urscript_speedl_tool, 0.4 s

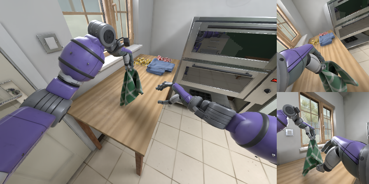R 103 297 333, -75 56 34, -3 -55 83, 51, tips 15 14 125, 21 80 125, 4 80 125, -13 81 122. L -43 230 469, 19 98 3, -27 8 -96, 0, tips 16 -45 121, 20 -58 125, 4 -58 125, -13 -53 122. Base. Head 0 40. Camera 1315, 0 64 77, 100 0 0

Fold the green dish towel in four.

speedl(in_tool([0.000, 0.000, 0.000, 0.00, 0.00, 0.00]), a=5) # right
rq_move(118) # right
set_thumb([0.000, 0.000, 0.000]) # right
set_index([0.000, 0.000, 0.000]) # right
set_middle([0.000, 0.000, 0.000]) # right
set_ring([0.000, 0.000, 0.000]) # right
speedl(in_tool([0.000, 0.000, 0.000, 0.00, 0.00, 0.00]), a=5) # left
rq_move(255) # left
set_thumb([0.000, 0.000, 0.000]) # left
set_index([0.000, 0.000, 0.000]) # left
set_middle([0.000, 0.000, 0.000]) # left
set_ring([0.000, 0.000, 0.000]) # left
set_base([0.000, 0.000, 0.000])
set_head([0.00, 0.00])
